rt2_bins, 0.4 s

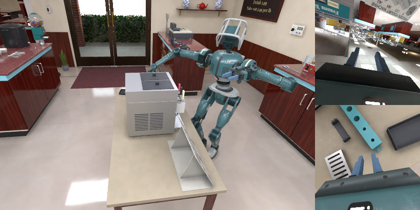R 381 -622 96, 47 29 -83, 52 -85 1, 24. L 485 249 501, 93 -34 -16, 34 94 0, 46. Base. Camera 1585 738 944, -60 -61 -52, -73 68 3

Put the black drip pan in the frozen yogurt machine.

0 128 128 128 128 128 128 199 128 128 128 128 128 128 148 118 77 144
